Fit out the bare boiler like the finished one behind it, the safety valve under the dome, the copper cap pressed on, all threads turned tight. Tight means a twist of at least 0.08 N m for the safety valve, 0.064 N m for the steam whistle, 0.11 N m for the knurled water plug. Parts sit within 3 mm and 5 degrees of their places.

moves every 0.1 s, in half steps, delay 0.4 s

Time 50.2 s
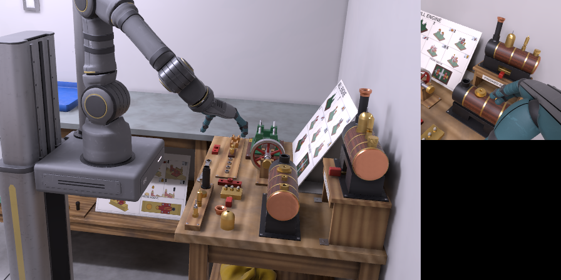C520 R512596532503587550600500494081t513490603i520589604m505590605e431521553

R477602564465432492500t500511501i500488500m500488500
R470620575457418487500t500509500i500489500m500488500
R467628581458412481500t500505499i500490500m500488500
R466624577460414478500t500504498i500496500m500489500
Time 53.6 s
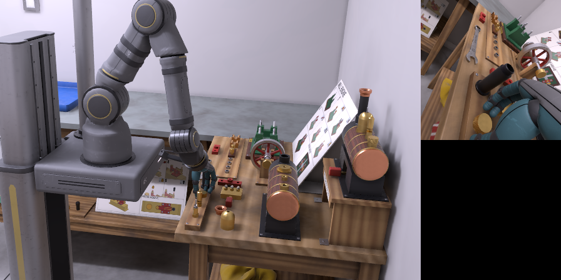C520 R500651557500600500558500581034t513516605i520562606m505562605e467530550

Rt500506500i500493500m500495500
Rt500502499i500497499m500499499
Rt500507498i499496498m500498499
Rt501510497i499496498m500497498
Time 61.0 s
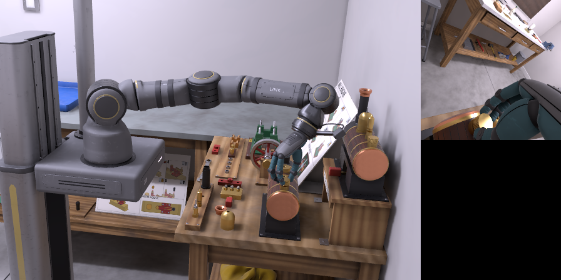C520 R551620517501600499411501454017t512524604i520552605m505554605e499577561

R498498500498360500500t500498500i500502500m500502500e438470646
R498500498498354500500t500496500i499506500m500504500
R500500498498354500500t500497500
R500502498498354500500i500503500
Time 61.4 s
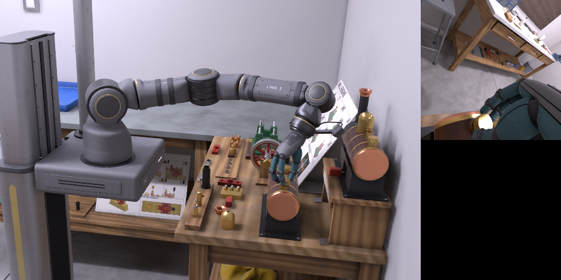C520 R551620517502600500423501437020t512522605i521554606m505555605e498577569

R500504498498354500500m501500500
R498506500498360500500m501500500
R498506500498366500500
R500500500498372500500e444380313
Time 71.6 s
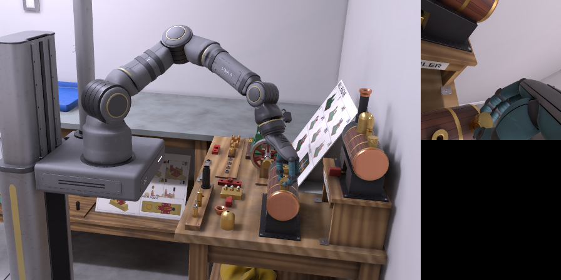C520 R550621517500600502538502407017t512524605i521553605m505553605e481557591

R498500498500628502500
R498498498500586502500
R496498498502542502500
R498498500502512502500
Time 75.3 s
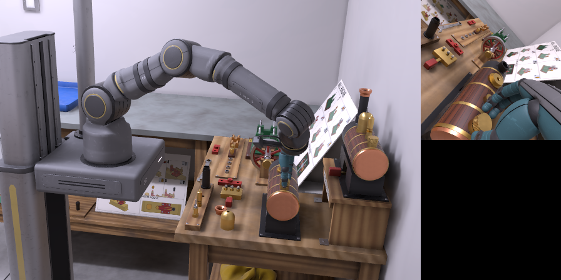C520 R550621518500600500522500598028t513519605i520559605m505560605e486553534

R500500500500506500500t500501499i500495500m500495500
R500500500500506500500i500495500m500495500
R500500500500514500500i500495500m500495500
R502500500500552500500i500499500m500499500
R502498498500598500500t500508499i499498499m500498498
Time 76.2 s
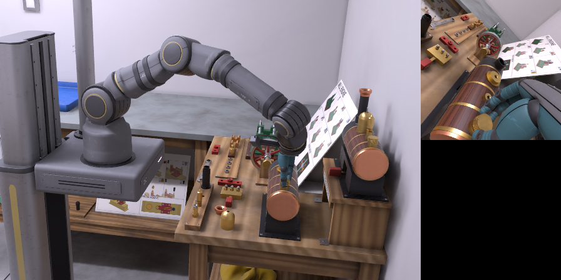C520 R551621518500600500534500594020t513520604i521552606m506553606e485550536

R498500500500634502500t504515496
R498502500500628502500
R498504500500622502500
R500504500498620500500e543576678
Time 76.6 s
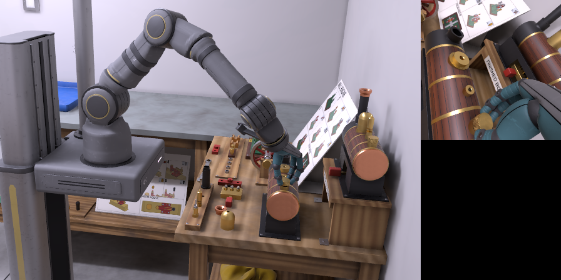C520 R551621517500600500592500538017t511523604i520553605m505552605e474535545

R502500500496620500500
R504496502496628502500
R504496500496636502500
R504498500498642502500
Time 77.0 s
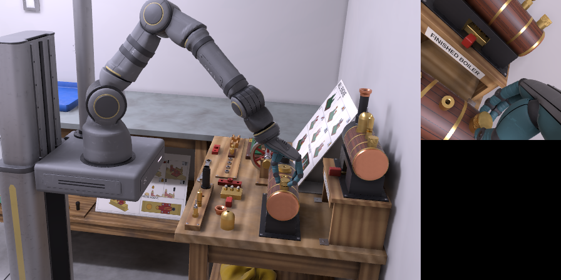C520 R550621517499600502591502460016t512524604i521553605m506553605e471533562

R502498500496644502500
R502498500498644502500t506515496i497492497m499493497
R502500500498642504500
R500500500500638504500
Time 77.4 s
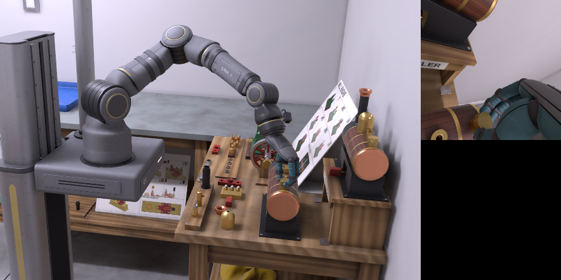C520 R550621517500600502537502407017t512524604i521553605m506552605e481557591

R500500500500628504500
R498498498500588502500
R498498498
hold
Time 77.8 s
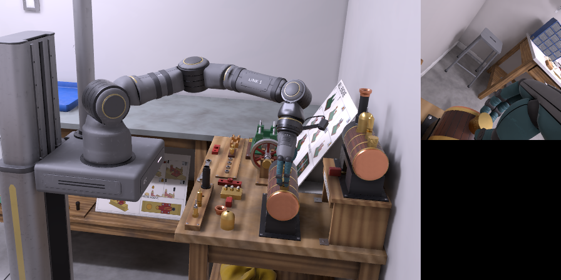C520 R550621517501600501452501412017t511524604i520553605m505552606e493574582

hold
hold
R498498498502502502500t503507498i499495498m500496498
R500498498500496502500t500501500i500500501m500500501
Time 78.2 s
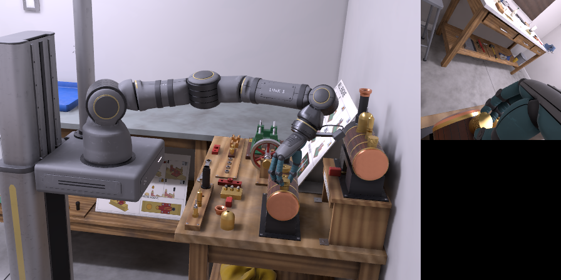C520 R550621518501600500411501454017t512524604i520554605m505553606e499578561

R500500498500460502500t500499500i500501500m500501500e494500560
R500500498500416502500t500499500i500502500m500502500
R500500500500380502500t501498500i500502499m500502499
R498498500500364500500t500498500i500503500m500502500e440468646
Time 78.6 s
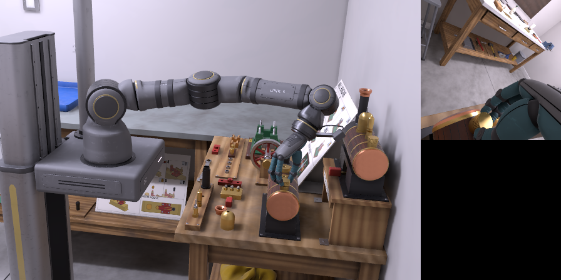C520 R550621518501600500411501454017t512524604i520554605m505552606e499578560

R498498500498356502500t501497500i500504500m500505499
R498498500498352500500
R498500500496352500500m501503500
R498502498498352500500m501500500
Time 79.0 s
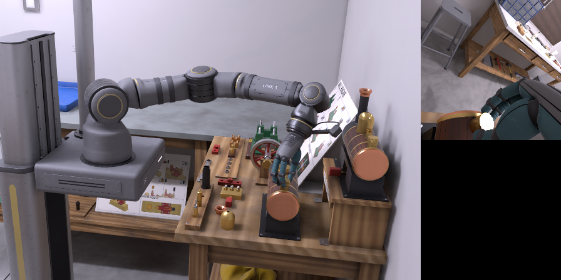C520 R551621517501600501435501424022t512521605i520556605m505556606e496576575

R498504498498360502500
R498504498498372500500e442344347
R500500500498380500500
R502494500500384498500
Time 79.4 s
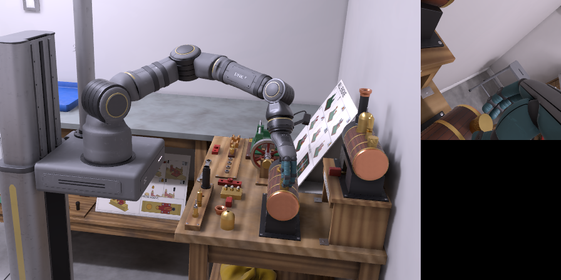C520 R551621517501600502518501402028t513519605i520559605m505560605e484563592

R506486499500386498500
R506488497500380496500e499498395
R504492498500368496500e529526421
R502498498502358498500
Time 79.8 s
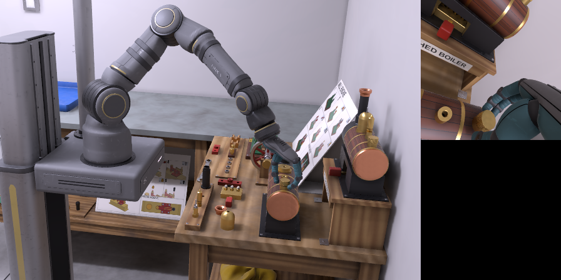C520 R550623518499600501584502445028t513519605i520560605m506560605e473536570

R500500498502354500500
R498502498502352502500
R498502498502352502500
R496502498504384502500
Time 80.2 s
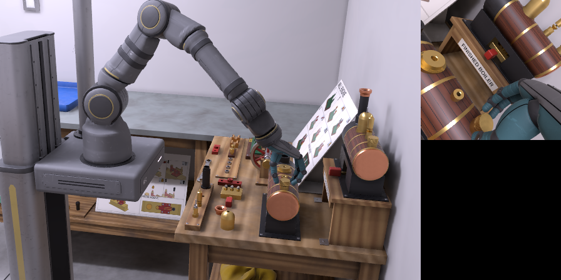C520 R551621518500600499599501516028t513519605i520560605m506560605e471533549

R496502498502434502500
R496502500502478500500
hold
hold
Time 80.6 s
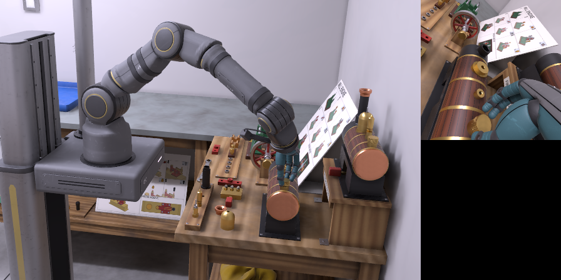C520 R551621518500600499549501587029t513519605i520560605m506560605e482546537

Rt500501500i500499500m500499500
R500498500500502500500t500506500i500495500m500495500
R500498500500504500500i500495500
R500500500500506500500t500505500i500495500m500495500
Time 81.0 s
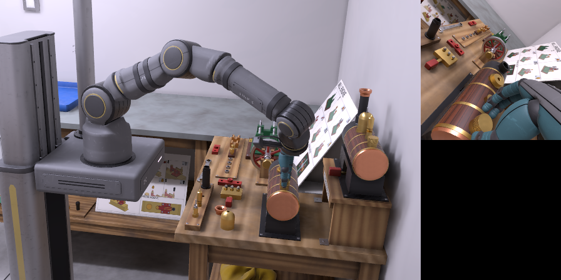C520 R550621518500600500522500598029t513519605i520560605m506560605e486553534

R500500500500506500500t500499500i500494500m500495500
R500500500500506500500i500495500m500497500
R500500500500514500500t500505499i500499499m500499499
R502500498500552500500t501513497i499498498m499497498
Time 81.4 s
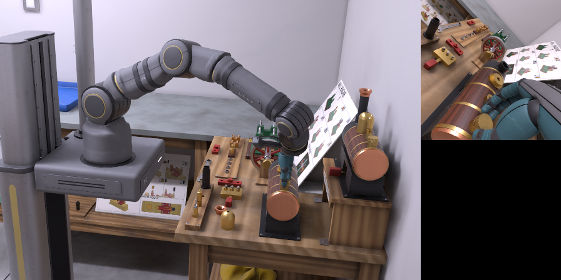C520 R550621518500600500523500597021t513522605i520555605m506555605e486552534

R502500498500598500500t502518495i499495498m499494497e459430542
R502498500500630500500t502517495i499493498m499493497
R502498500500642500500
R502498500500644502500m500494498
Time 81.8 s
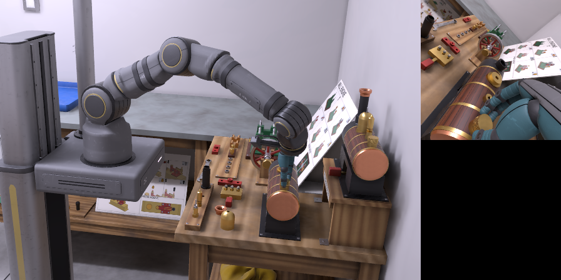C520 R550621518500600500529500596019t512521605i520553605m506554605e485551534

R500498500500642502500
R500500500498634502500
R498502500498624500500e492492598
R498504498498618500500
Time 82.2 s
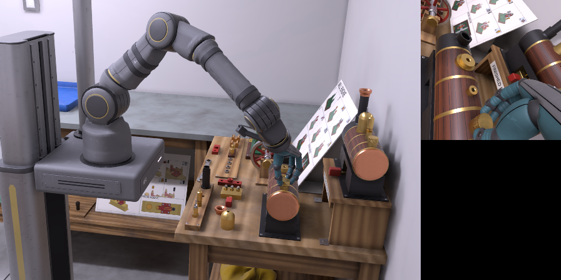C520 R551621517500600500587500549017t512523604i520552605m505553605e477538542

R500504498498618500500
R500500498498620500500
R502496498496628500500
R502496498496636502500
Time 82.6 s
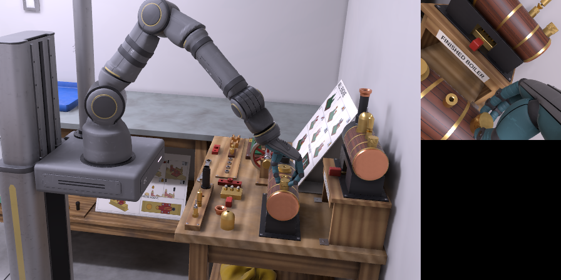C520 R550621517499600501595501470017t512524604i520553605m505554605e470532555

R502496498496642502500
R502498498498644502500
R500498498498646502500
R500498498498644502500e574570391
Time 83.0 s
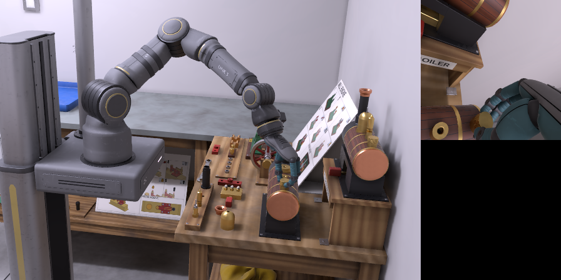C520 R550621517500600502549502413017t513524604i521553605m505553605e478547585

R498498498498640502500
R498500498500630502500
R496498498500592502500t505514496i498492497m500492496
R496498498502548502500
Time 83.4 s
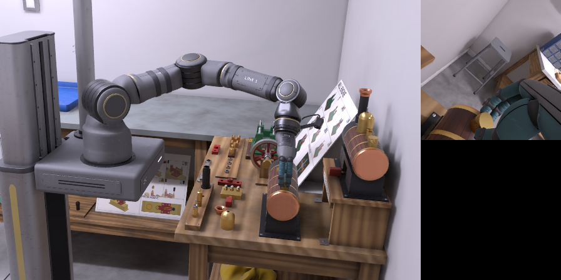C520 R551621517501600501465501407017t511524604i521553605m505554605e490571588

hold
R498498500
hold
R498498500500500502500t503512497i499493498m500494498
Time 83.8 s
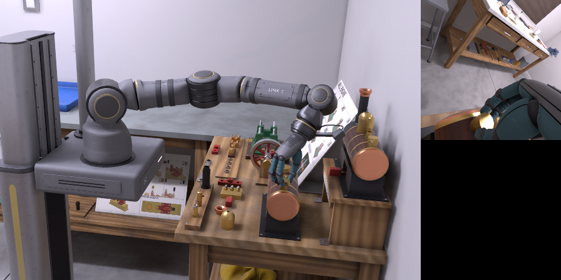C520 R551621517501600500412500452017t511524604i520553605m505554605e499578563

R498498498500502502500t501505499i499497499m500498499
R498498498500498502500t500499500i500501500m500501500
R500498498500464500500t500499500
R500498498500422498500t500499500i500502500m500502500
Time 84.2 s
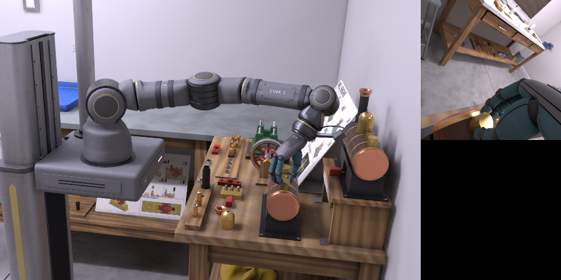C520 R550621517501600500411501454017t512524604i520553605m505553605e499578560

R500498500500384500500t500498500i500503500m500502500e457476654
R498498500500364500500t500497500i500504500m500504500
R498498500498356500500e430456627
R498498500498354500500
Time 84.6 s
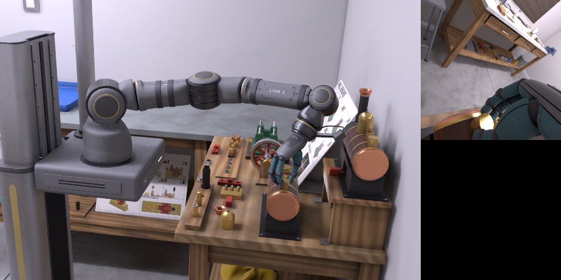C520 R551621517500600500416500445020t512522605i520554605m505555605e499578561

R498498498498354500500i500501500
R500500498498354500500t501500500
R498504498498362500500
R498504498498372498500
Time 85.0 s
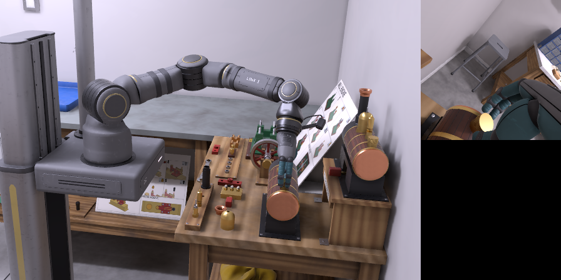C520 R551621517500600501482501402027t512519605i520558605m505559605e490572587

R500500498500382498500e445374321
R504492498500386498500
R504488498498388498500
R504488498500382498500
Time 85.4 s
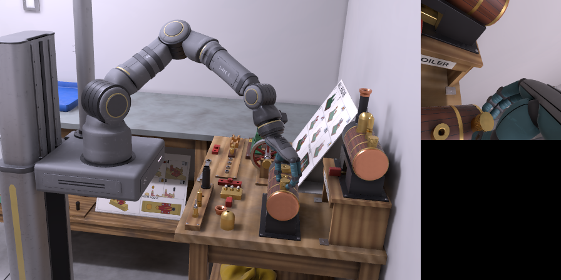C520 R550622517499600501564501423028t513519605i520559605m505559605e479549586

R504492500502370498500
R504498498502360498500e546544426
R502500498502354498500
R500502498502354500500
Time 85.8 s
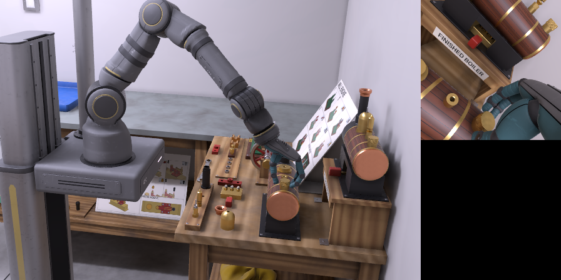C520 R550622518499600499598501482028t513519605i520559605m505559605e470532557

R496502498504352502500
R496502496504376502500
R494502495502424502500
R496502498
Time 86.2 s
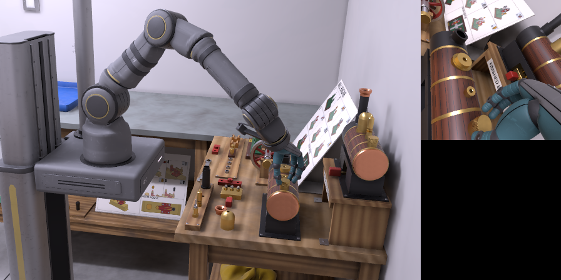C520 R551621518500600499578500562028t513519605i520559605m505559605e475537543

R496500500500494500500
hold
R500500500
Rt500506500i500496500m500495500
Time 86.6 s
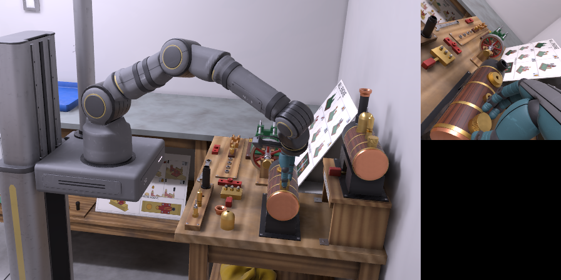C520 R551621517500600500523500597028t513519605i520559605m505559605e485552534

R500500500500504500500
Rt500505500i500496500m500495500
R500500500500506500500t500500499i500496500m500495500
R500500500500506500500i500496500m500499500
R500500500500506500500i500495500
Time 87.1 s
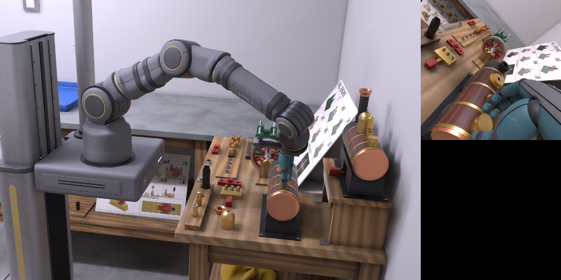C520 R550621518500600500522500598026t513520605i520558605m505558605e485553533

R500500498500528500500t500502500i499500500m500498499
R502498498500572500500t501508499i499498499m500495498e471446531
R502498500500616500500t501512498i499496499m500494498
R500498500500638500500i499495498
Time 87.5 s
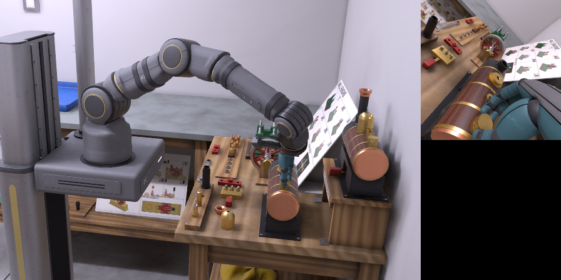C520 R550621518500600500525500597020t513521604i520553605m505554606e485552534

R500498500500644500500t501512497i499495498m500495498
R500500498500646500500t502514496i499494498m500494498
R498500498500640500500t502515496
R498500500500630502500
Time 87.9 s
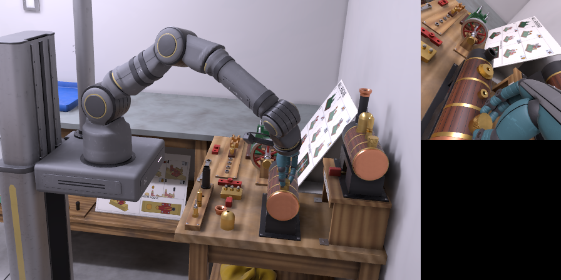C520 R551621518500600500558500582018t513522604i520553605m505552605e481544538

R498502500500618502500i499493498m500493497e508506615
R500504500500614502500t502513496
R500502500498614500500
R500500500496620500500
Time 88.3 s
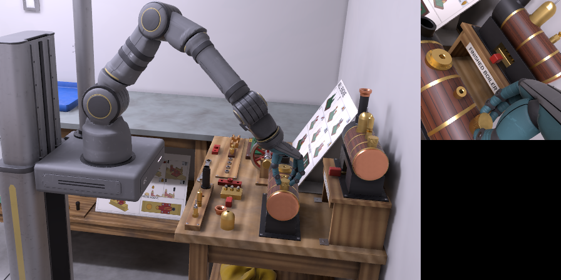C520 R551621517500600500600500507017t512523604i520553605m505553605e470532549

R502496500496630502500
R502496500496638502500
R502498500498644502500
R500498500498646502500
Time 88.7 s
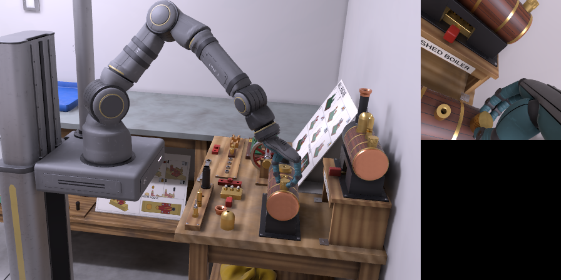C520 R550622517499600502579502439017t513524604i521553605m506553605e474537572

R500500500498646502500e578584412
R500500500498642504500
R500500500500634504500t504513496m499492497
R500500500502622502500
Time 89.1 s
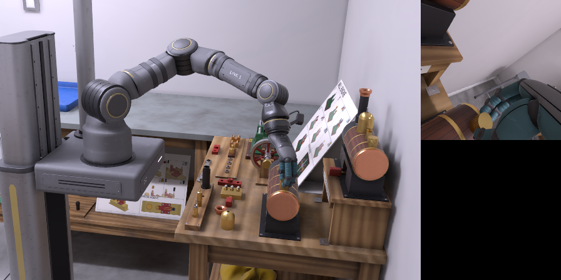C520 R550621517501600501509501400017t512523604i521553605m506553605e485565592

R498498500502586502500
R498498500502546502500
R498498500
hold
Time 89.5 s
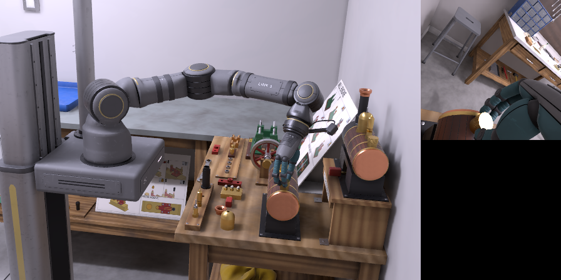C520 R550621517501600499430500429017t511524604i521553605m505553605e497576574

hold
hold
Ri498492497
R498498498
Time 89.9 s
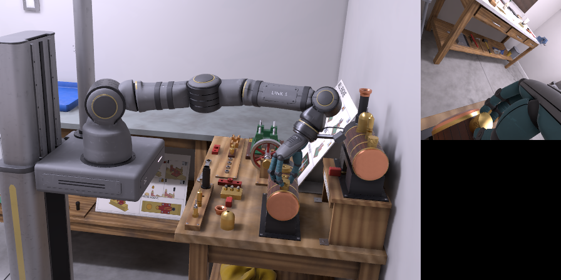C520 R550621518500600499408500461017t513524604i521553605m505553605e499579556

R498496498
R498496498
hold
hold
R498496498500502500500t502509498i499496499m500496499
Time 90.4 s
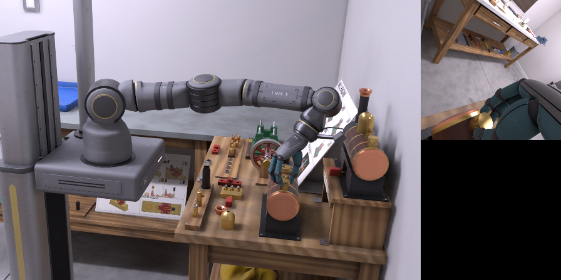C520 R550622517500600500408500461017t513523604i520553605m505552605e499579555

R498496498500498500500t500501500i500499500m500499500
R500498498500466498500t500499500i500501500m500501500e493480562
R500498498500426498500t500499500i500502500m500502500
R500498500500392500500t501499500i500502500
R500498500498372500500t500498500i500503500m500502500
R500498498498360500500t500497500i500503500m500503499e432444631
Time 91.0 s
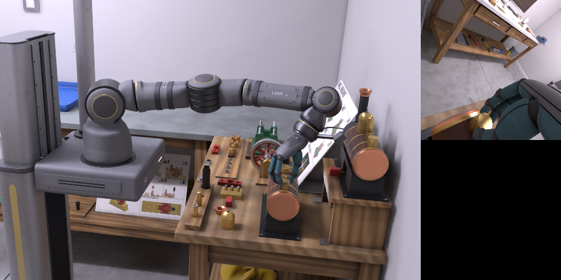C520 R550621517499600500408500461018t513522604i520553605m505552606e499579555

R498498498498354500500t500499500
R498498498498354500500i500502500m500504500
R498500500498354500500i500502500
R498502500498360500500
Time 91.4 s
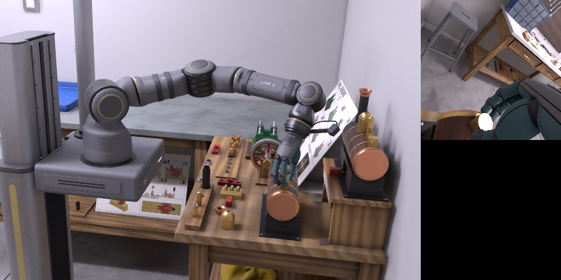C520 R551621517500600501442501419022t513520604i521555605m505555606e495572577

R498504500500374500500
R500502498500386500500
R502496498500396498500e449416338
R504492498500400496500
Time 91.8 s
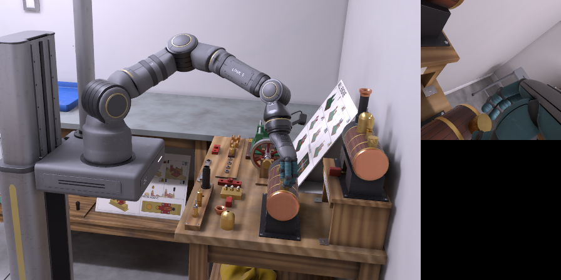C520 R550621517500600501527501404027t513519604i521558605m505559605e482555589

R502492498500404498500e469478378
R504492498500396498500e487498398
R504496500502378498500e511520415
R504498500502364498500
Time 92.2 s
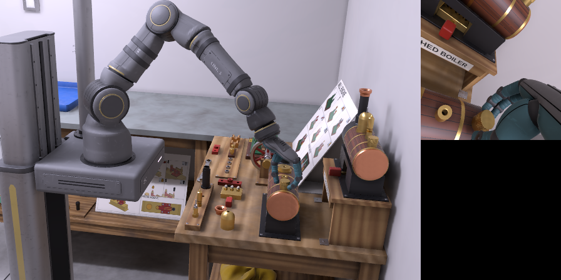C520 R550622517498600501584502446028t513519604i521559605m505560605e471533565

R502500498504356498500
R500500498504354500500
R498502498504352502500
R496502498502380502500
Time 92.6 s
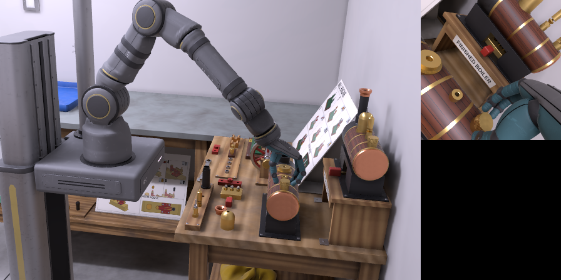C520 R550621518499600499600501507028t513519604i521559605m505560605e468531546

R496502498502430500500
R496500498502474500500
hold
hold
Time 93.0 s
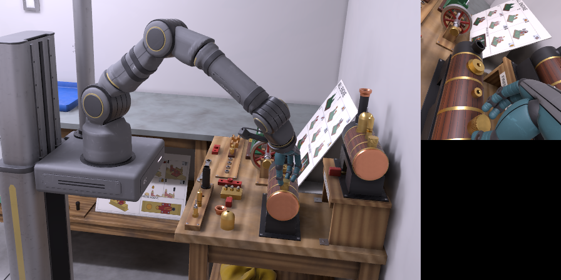C520 R551621518500600499557500582028t513519604i521559605m505560605e478543533

hold
hold
hold
R502502502
